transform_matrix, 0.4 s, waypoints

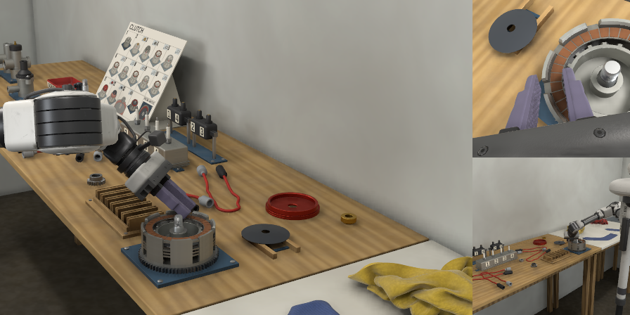R 759 80 83, 69 -32 -65, -44 -90 -2, 26. Base. Camera 541 -1226 648, 22 92 -33, 97 -23 1
matrix: 0.575 -0.439 0.690 0.759 -0.296 -0.898 -0.325 0.080 0.763 -0.017 -0.647 0.083; gripper: 0.026
base: 0.000 0.000 0.000

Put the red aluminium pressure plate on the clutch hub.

matrix: 0.574 -0.440 0.690 0.757 -0.297 -0.898 -0.325 0.080 0.763 -0.018 -0.647 0.091; gripper: 0.031
